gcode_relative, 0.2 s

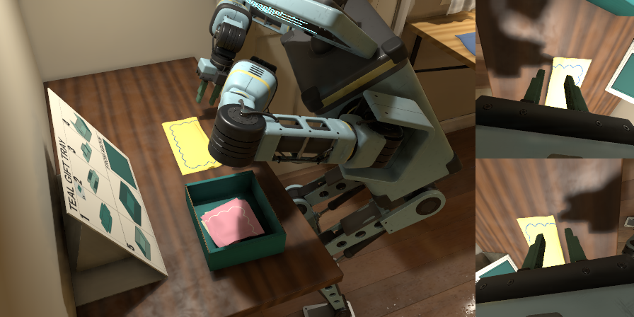R 451 -160 71, 37 10 -92, -90 -23 -38, 34. L 397 49 73, 37 9 -92, 90 22 38, 34. Base. Camera 473 998 823, -8 -76 -65, -100 9 2

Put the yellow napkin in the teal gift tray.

T1 G91 G1 X3.2 Y0.6 Z10.0 A-1.3 B3.9 C-0.1 S33.8
T2 G91 G1 X3.1 Y0.8 Z9.6 A-0.8 B3.8 C0.0 S33.9
